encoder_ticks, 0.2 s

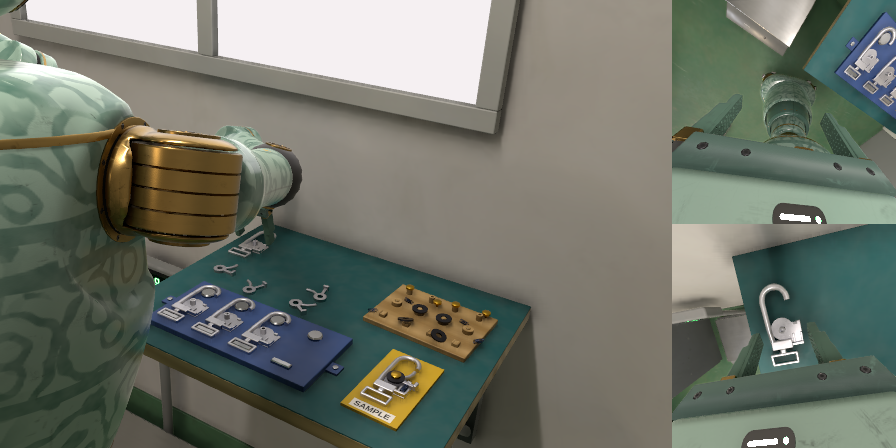R joints 80 5 -79 39 82 -84 78, 677 -116 33, 27 -7 -96, -27 -96 0, 63. L joints 128 29 -113 135 126 -79 121, 318 100 199, 0 0 -100, 1 -100 0, 110. Torso joints 304. Camera -477 -493 629, 89 16 -42, 21 -98 6
2955,2101,1146,2497,2986,1089,2934,63,3506,2375,760,3584,3486,1150,3422,110,304

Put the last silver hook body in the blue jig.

2948,2089,1145,2471,2977,1108,2917,63,3506,2375,760,3583,3486,1150,3421,110,304
